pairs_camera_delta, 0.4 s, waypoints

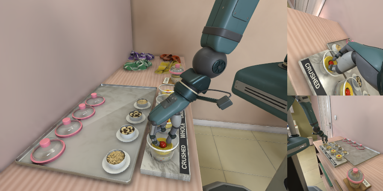R 54 126 423, 2 89 46, -97 13 -20, 9, tips 15 30 124, 16 64 125, 6 44 66. Base. Camera 375, -2 -89 -46

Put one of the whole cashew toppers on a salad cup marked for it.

position x=-1 y=-18 z=-9 rotation rx=+0.1 ry=+0.0 rz=+0.0 grip=+2 thumb thumb_x=+0 thumb_y=-1 thumb_z=+0 index index_x=-1 index_y=+1 index_z=+0 middle middle_x=+0 middle_y=+0 middle_z=+2 | base forward=+0 left=+0 turn_left=+0.0
